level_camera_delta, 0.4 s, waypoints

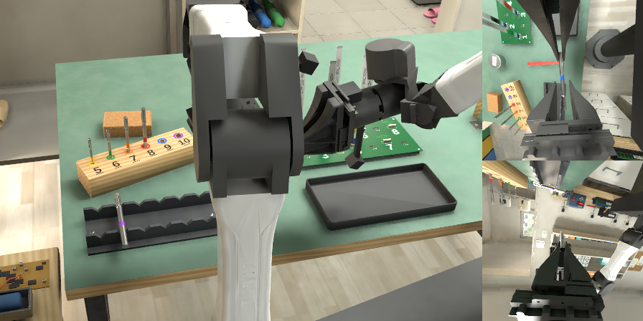R 106 555 763, -92 16 -35, 37 10 -92, 8. L 56 524 739, 22 95 22, 38 12 -92, 24. Camera 721, 3 60 80, 100 -5 0

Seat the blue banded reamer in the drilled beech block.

R500500500500500500492 L500520502500500500500
